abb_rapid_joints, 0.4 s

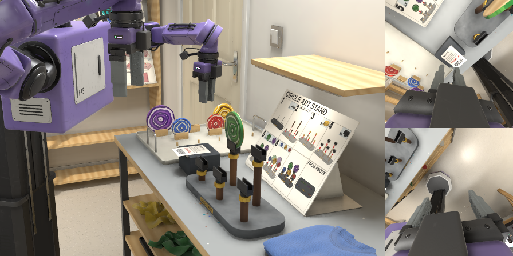R joints 153 70 62 128 78 130 -171, 336 -255 429, 0 0 -100, 0 -100 0, 94. L joints 68 85 118 128 -46 -121 58, 382 334 259, -3 2 -100, -44 -90 0, 24. Torso joints 815. Base. Camera 707 -1243 665, -22 93 -30, 97 23 0
T_ROB_R: MoveAbsJ [153.5,70.1,61.5,127.5,78.4,129.9,-170.5], vmax, fine, tool0;
T_ROB_R: g_MoveTo 94.0;
T_ROB_L: MoveAbsJ [67.8,85.0,117.8,127.6,-46.0,-121.0,57.8], vmax, fine, tool0;
T_ROB_L: g_MoveTo 24.0;
Set_torso [814.6];
Set_base [0.0,0.0,0.0];

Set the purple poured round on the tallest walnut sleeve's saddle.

T_ROB_R: MoveAbsJ [153.4,70.2,61.5,127.7,78.3,129.9,-170.5], vmax, fine, tool0;
T_ROB_L: MoveAbsJ [63.9,113.5,110.6,132.0,-52.1,-102.1,45.7], vmax, fine, tool0;
